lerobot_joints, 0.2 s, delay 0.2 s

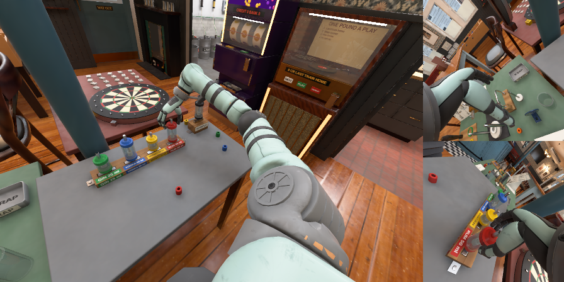R joints 50 66 -19 68 138 -110 -31, 535 -408 121, 0 0 -100, 30 96 0, 48, tips 13 9 104, 18 70 105, 4 69 105. L joints 97 75 -61 113 109 -101 93, 515 205 284, 0 0 -100, -100 0 0, 81, tips 13 10 103, 18 -89 104, 3 -90 105. Torso joints 234. Base. Head -52 37. Camera 118 -70 515, 40 -63 -67, -78 -61 11
{"right_j1.pos": 50.3, "right_j2.pos": 66.5, "right_j3.pos": -19.2, "right_j4.pos": 67.7, "right_j5.pos": 138.2, "right_j6.pos": -110.1, "right_j7.pos": -31.4, "right_grip.pos": 59, "right_thumb_x.pos": 12.7, "right_thumb_y.pos": 9.2, "right_thumb_z.pos": 104.4, "right_index_x.pos": 17.9, "right_index_y.pos": 69.6, "right_index_z.pos": 105.0, "right_middle_x.pos": 3.7, "right_middle_y.pos": 69.5, "right_middle_z.pos": 105.4, "left_j1.pos": 96.9, "left_j2.pos": 75.0, "left_j3.pos": -60.8, "left_j4.pos": 113.1, "left_j5.pos": 108.7, "left_j6.pos": -100.9, "left_j7.pos": 92.9, "left_grip.pos": 100, "left_thumb_x.pos": 12.7, "left_thumb_y.pos": 10.3, "left_thumb_z.pos": 103.3, "left_index_x.pos": 17.8, "left_index_y.pos": -89.0, "left_index_z.pos": 104.3, "left_middle_x.pos": 3.4, "left_middle_y.pos": -89.5, "left_middle_z.pos": 105.2, "t1.pos": 233.5, "forward.pos": 0.0, "left.pos": 0.0, "turn_left.pos": 0.0, "pan.pos": -52.4, "tilt.pos": 37.1}

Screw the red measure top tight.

{"right_j1.pos": 51.0, "right_j2.pos": 66.2, "right_j3.pos": -19.8, "right_j4.pos": 67.0, "right_j5.pos": 137.8, "right_j6.pos": -110.2, "right_j7.pos": -30.8, "right_grip.pos": 46, "right_thumb_x.pos": 12.7, "right_thumb_y.pos": 15.2, "right_thumb_z.pos": 104.5, "right_index_x.pos": 17.9, "right_index_y.pos": 64.6, "right_index_z.pos": 105.0, "right_middle_x.pos": 3.7, "right_middle_y.pos": 64.5, "right_middle_z.pos": 105.4, "left_j1.pos": 96.9, "left_j2.pos": 74.9, "left_j3.pos": -60.8, "left_j4.pos": 113.0, "left_j5.pos": 108.7, "left_j6.pos": -100.9, "left_j7.pos": 92.8, "left_grip.pos": 100, "left_thumb_x.pos": 12.7, "left_thumb_y.pos": 10.3, "left_thumb_z.pos": 103.3, "left_index_x.pos": 17.8, "left_index_y.pos": -89.0, "left_index_z.pos": 104.3, "left_middle_x.pos": 3.4, "left_middle_y.pos": -89.5, "left_middle_z.pos": 105.2, "t1.pos": 233.5, "forward.pos": 0.0, "left.pos": 0.0, "turn_left.pos": 0.0, "pan.pos": -52.4, "tilt.pos": 37.1}
